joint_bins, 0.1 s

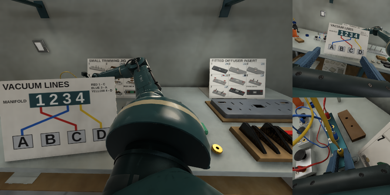R joints -54 110 30 69 133 -22 153, 594 -591 61, 78 -1 -62, -2 -100 -1, 15. L joints 25 25 7 132 -83 76 -22, 381 112 226, 28 -96 -7, -96 -28 -3, 110. Torso joints 299. Base. Head -79 32. Camera 44 -87 400, 16 -84 -52, -98 -18 0

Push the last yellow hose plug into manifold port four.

127 127 129 128 129 129 127 1 128 128 128 128 128 128 128 255 128 128 128 128 128 128
